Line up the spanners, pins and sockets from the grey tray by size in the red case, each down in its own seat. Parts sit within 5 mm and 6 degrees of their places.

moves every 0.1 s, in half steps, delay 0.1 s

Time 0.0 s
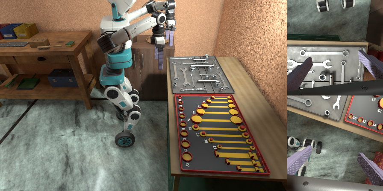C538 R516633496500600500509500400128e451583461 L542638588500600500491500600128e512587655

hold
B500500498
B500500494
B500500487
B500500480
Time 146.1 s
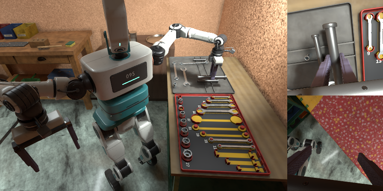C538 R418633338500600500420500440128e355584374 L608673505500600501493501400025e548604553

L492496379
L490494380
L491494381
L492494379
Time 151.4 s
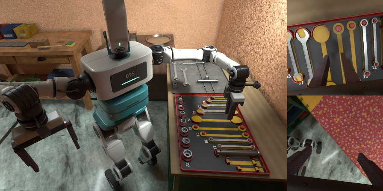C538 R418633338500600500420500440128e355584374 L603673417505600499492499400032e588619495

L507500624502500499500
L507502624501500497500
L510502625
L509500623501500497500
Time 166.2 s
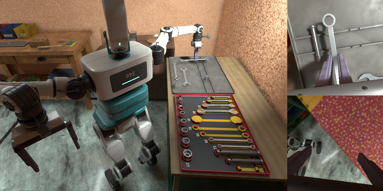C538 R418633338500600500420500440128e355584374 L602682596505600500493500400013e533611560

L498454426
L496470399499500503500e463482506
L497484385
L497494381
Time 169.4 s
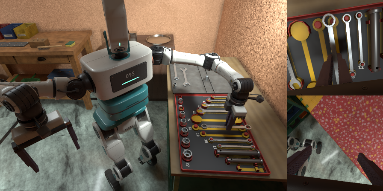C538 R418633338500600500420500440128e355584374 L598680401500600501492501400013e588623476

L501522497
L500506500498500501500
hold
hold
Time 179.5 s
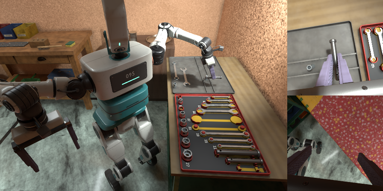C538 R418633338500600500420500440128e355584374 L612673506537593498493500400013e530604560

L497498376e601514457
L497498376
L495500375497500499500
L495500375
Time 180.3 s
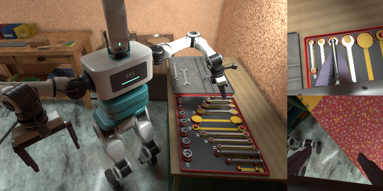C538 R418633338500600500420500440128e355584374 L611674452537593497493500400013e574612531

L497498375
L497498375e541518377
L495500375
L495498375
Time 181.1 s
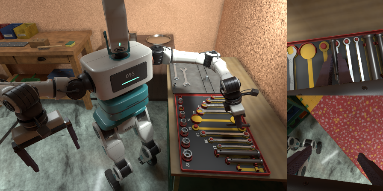C538 R418633338500600500420500440128e355584374 L610674397537593498493500400013e588620477

L497498375
L497502375499502498500
L497506376
L499516393
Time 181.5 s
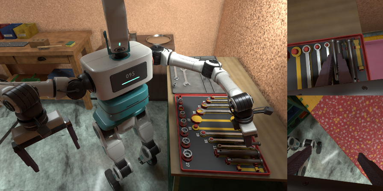C538 R418633338500600500420500440128e355584374 L609674370537593498492501400013e580619450

L498526411
L501534438
L502536466
L503530488497502499500
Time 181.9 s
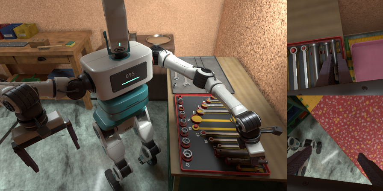C538 R418633338500600500420500440128e355584374 L608679354537593498492501400013e565619429

hold
L503502501
hold
hold
L500506500
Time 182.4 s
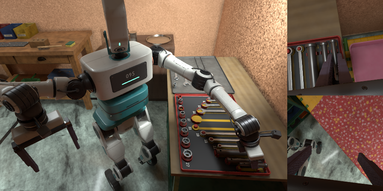C538 R418633338500600500420500440128e355584374 L609683353537593496491500400013e563620428

L500512500
L500518500
L500520500
L500520500
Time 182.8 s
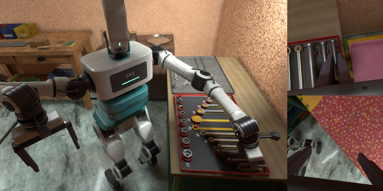C538 R418633338500600500420500440128e355584374 L609686353537593496491500400013e563622427

L500514500
L502508499
L502504499500500500510
L500502500500500500505
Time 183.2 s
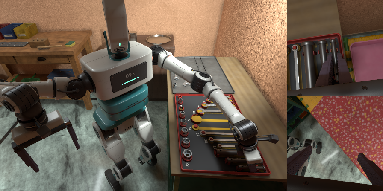C538 R418633338500600500420500440128e355584374 L609689353537593496491500400013e562623427

hold
hold
L499498498500500500500
L500486500
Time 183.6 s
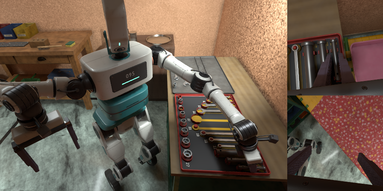C538 R418633338500600500420500440128e355584374 L609689353537593497491500400019e562623427

L500470500
L500448500
L500434500
L500442500
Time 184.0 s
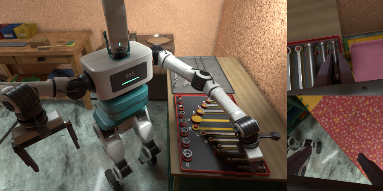C538 R418633338500600500420500440128e355584374 L609685353538593497491500400018e563620427

L501460502
L501480502
hold
hold
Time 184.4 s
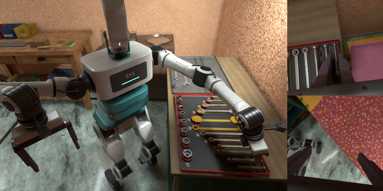C538 R418633338500600500420500440128e355584374 L609674353537593497492500400018e563615427

B499500500
B491500504
B476500511
B461499517
B451499521
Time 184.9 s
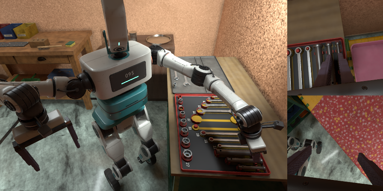C538 R417634340500600500421500439128e353584376 L608674358537593498493500400018e561615432

B448499523
R502500499 B452499521
B463499517
R501502497 B478500510
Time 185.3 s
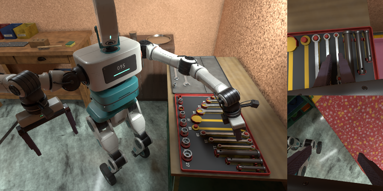C538 R411633356500600500425500434128e345583386 L601673386538593500499500400018e549615456

hold
hold
hold
hold
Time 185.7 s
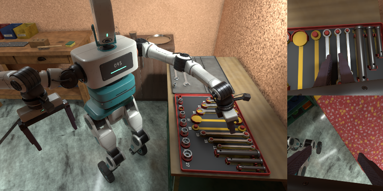C538 R410633359500600500426500433128e343584389 L598673393538593500501500400018e546615462

hold
hold
R500500500
hold
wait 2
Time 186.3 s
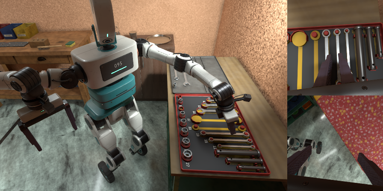C538 R410633359500600500426500433128e343584389 L599673392538593500501500400018e546615462

L500500515501500502512
L502500534
L507500560500498504500
L509502584499498507500
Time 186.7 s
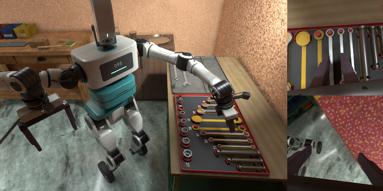C538 R410633359500600500426500433128e343584389 L599673397537593501501500400030e550616467

L509502603500498509500
L507500615500498511500
L509500619501496513500
L509500619500496511500
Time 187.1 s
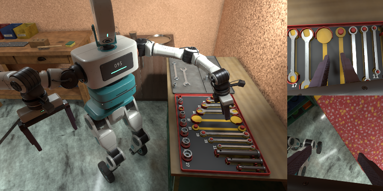C538 R410633359500600500426500433128e343584389 L600673420531595500503499400030e562619489

L509502619500498511500
L510502620500498511500
L510500620501498513500
L509500619503498512500
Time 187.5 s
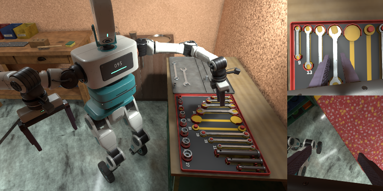C538 R410633359500600500426500433128e343584389 L602673443525597500505499400030e566620515

L510500616502496510500
L511500618500496511500
L509500619500498511500
L508500617500498509500
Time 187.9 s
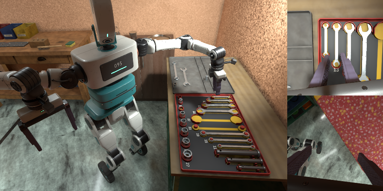C538 R410633359500600500426500433128e343584389 L604673469518598501507500400030e563619537

L510500616500498509500
L511500618500496511500
L511500618500496511500
L510500616500498511500
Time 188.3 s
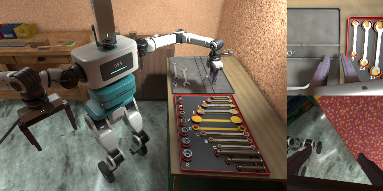C538 R410633359500600500426500433128e343584389 L606673498510600500509499400030e555615555

L510504616500498509500
L509508614501498508500
L509518603501498508500
L507528584501498506500
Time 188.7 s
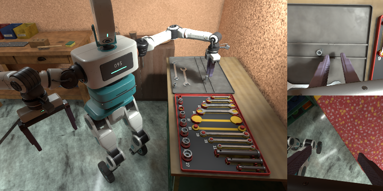C538 R410633359500600500426500433128e343584389 L607674520504600500510500401030e546611567

L505534555500498504500
L502530525
L501518508
hold
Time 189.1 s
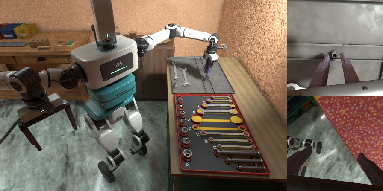C538 R410633359500600500426500433128e343584389 L608681533500600500511500401030e543610570

hold
L500508500
L500516500
L500524500
L500528500
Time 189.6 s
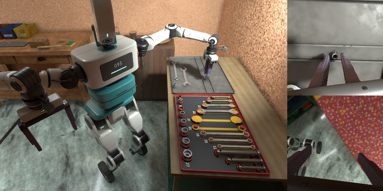C538 R410633359500600500426500433128e343584389 L609682533500600500511500401030e543610570

L500524500
L500520500
L500514500
L500508500500500500470
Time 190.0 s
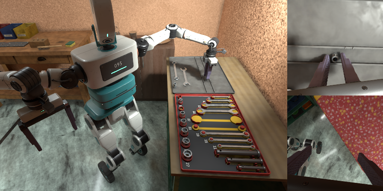C538 R410633359500600500426500433128e343584389 L609688533500600500511500401030e543610570

hold
hold
L500500500
hold
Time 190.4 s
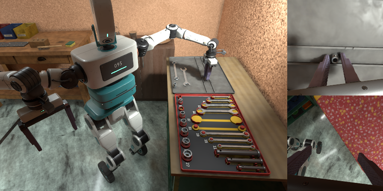C538 R410633359500600500426500433128e343584389 L608689533500600500511500401030e544610570

hold
hold
L500494500
L500484500
L500470500
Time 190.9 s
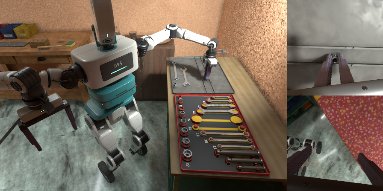C538 R410633359500600500426500433128e343584389 L608689533500600500511500401017e544610570

L499460498
L489450490
L474448476e491502510
L449456455
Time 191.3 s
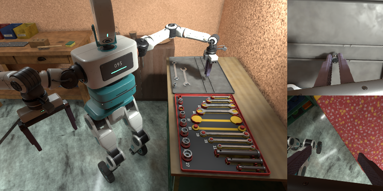C538 R410633359500600500426500433128e343584389 L608681533500600500511500401017e543609570

L427470439
L413484427501502502500
L409494424
L409500422
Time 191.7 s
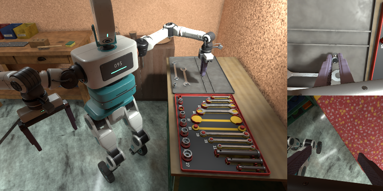C538 R410633359500600500426500433128e343584389 L593673520501600500511500401017e540609573

L408500421
L408502421
L408502421499502503500
L409506422
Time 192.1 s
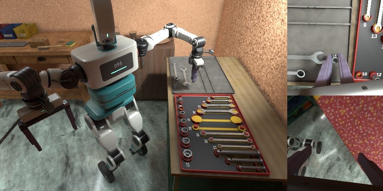C538 R410633359500600500426500433128e343584389 L576673505501600501511501401017e542609571

L411510423
L422522434
L439536446
L464538468
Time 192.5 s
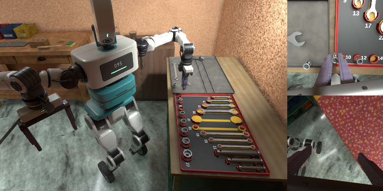C538 R410633359500600500426500433128e343584389 L555676487501600501510501400017e551614561

L486532489498502501500
L497518499
L500506500
hold
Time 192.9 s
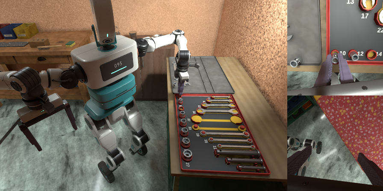C538 R410633359500600500426500433128e343584389 L550683483500600500509500400017e553616558

hold
L500506500
L498512501
L498518501
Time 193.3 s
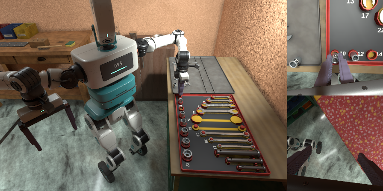C538 R410633359500600500426500433128e343584389 L550684482500600500509500400017e553617557

L500520500
L500518500
L500514500
L500508500
